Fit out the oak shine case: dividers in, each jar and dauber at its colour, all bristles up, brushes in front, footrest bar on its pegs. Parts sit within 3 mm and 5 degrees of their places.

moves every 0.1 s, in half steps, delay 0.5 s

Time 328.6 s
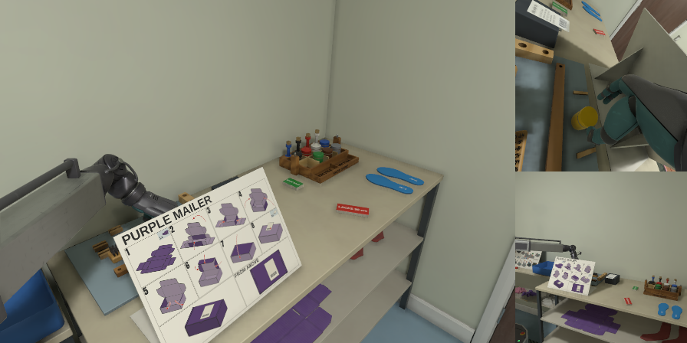C527 R432637435500600501600500509057t515512622i524583623m507584623r492531578l482532570e404586405

hold
hold
R500500500
hold
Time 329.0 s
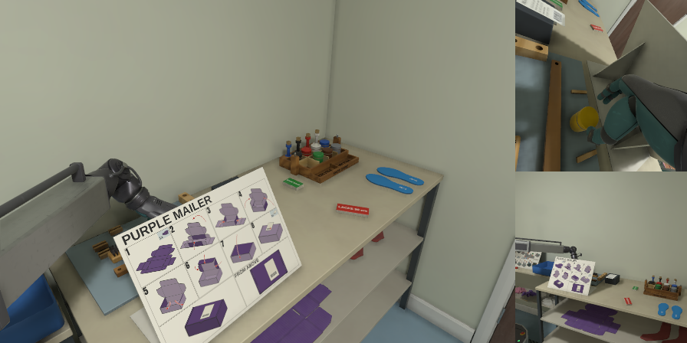C527 R433639435500600500600500508057t515512622i524583623m507584623r492531578l482532570e405587405

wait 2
R495510502
R493520501
R493530501
R495536502
R496534500501500498500
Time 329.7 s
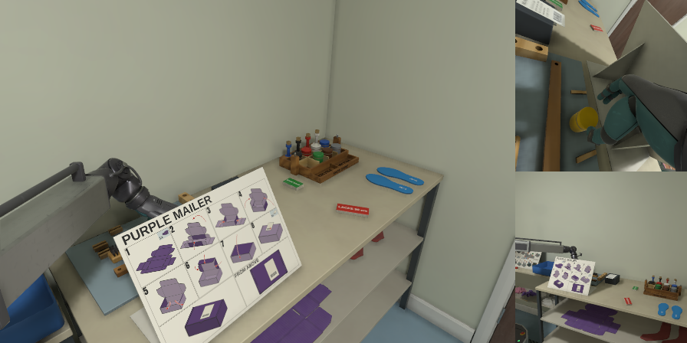C527 R433639435500600500600500508057t515512622i524583623m507584623r492531578l482532570e405587405

R497524501
R497512501
hold
hold
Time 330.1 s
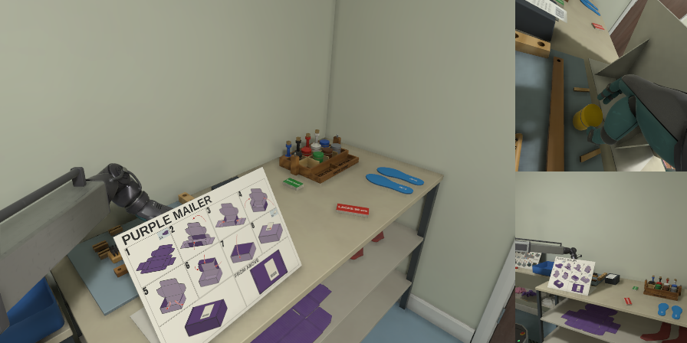C527 R432644436500600500600500508057t515512622i524583623m507584623r492531578l482532570e404592405

R500502500
hold
hold
Rt500502500i500496500m500497500
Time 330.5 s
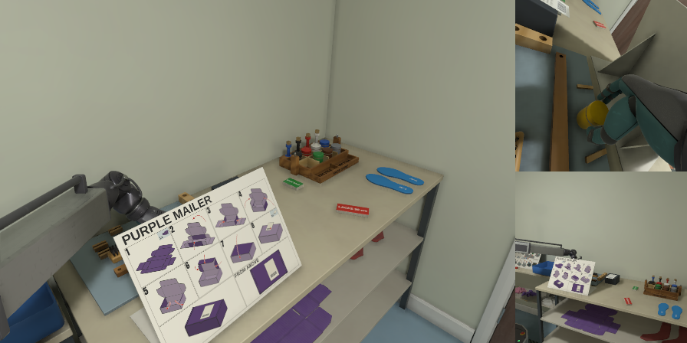C527 R432647436501600500600499508057t515512622i524583623m507584623r492531578l482532570e404595405

Rt500506500i500492500m500493500
Rt500509500i500489500m500490500
Rt500510500i500495500m500489500
Ri500495500m500495500
Rt500498500i500498500m500499500
Rt501503499i499495500m499496499r500499498l501500499
Rt501510498i499493499m499493498r500499496l502499496
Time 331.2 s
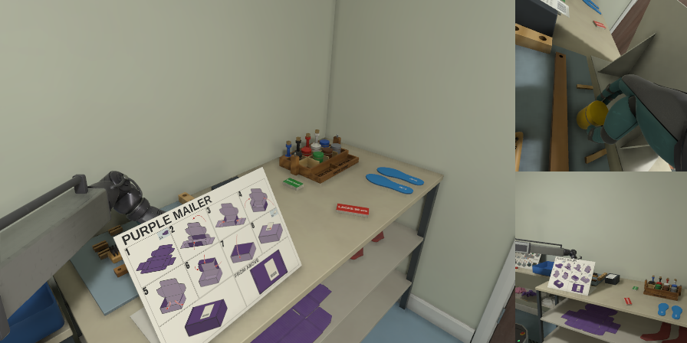C527 R432647436500600500600499508048t515515622i524578623m507579623r492531578l482532570e404595405

R497498501t501513497i499493499
R496486500t501516497i499490499m500491498r500499496l502499496
R490474502500498500500r500499496l502499496
R484464506500492500500r500499496l501499496
R476460510500482500500r500499496l501499496
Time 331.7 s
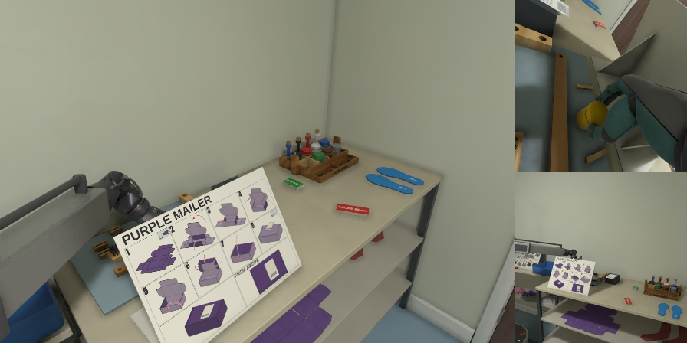C527 R432647436500600500600500508042t515517622i524574623m506574623r492531578l482532570e404595405

R469462511500474500500r500499496
R462460514500468500500r500499496l500500498
R454458518500464500500r500499496l500501498
R446458521500462500500
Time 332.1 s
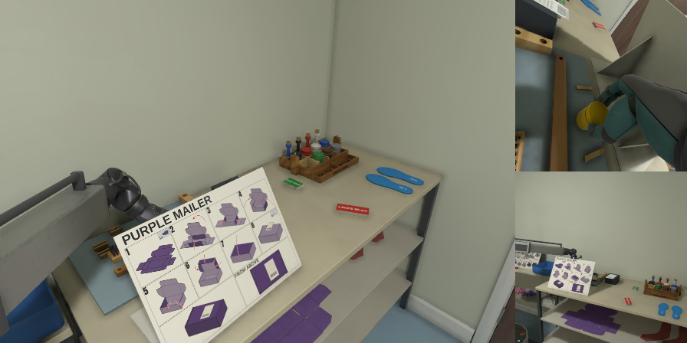C527 R431644436500600500600500509040t515517622i523572623m506572623r492530573l483531564e403592405

R439456527500464500500r500500496l500501499
R432456528499464502500
R425454530499464502500
R425458530502464501500t500517496r500500497l501500499
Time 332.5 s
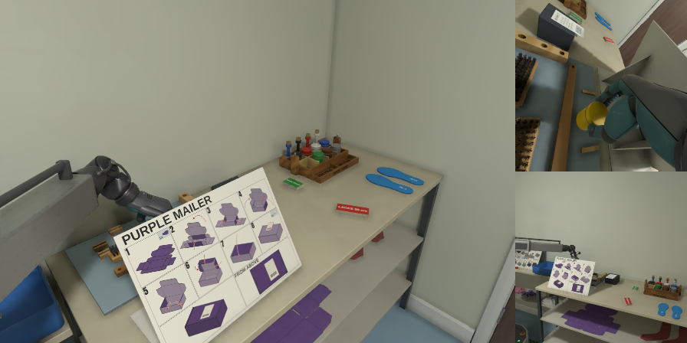C527 R425635438500600500596500527040t515517622i523572623m506572623r492529569l484530560e399584403

R433466526502464501500
R443476522502464501500
R453486519500464500500
R465492516499468502500t501516497
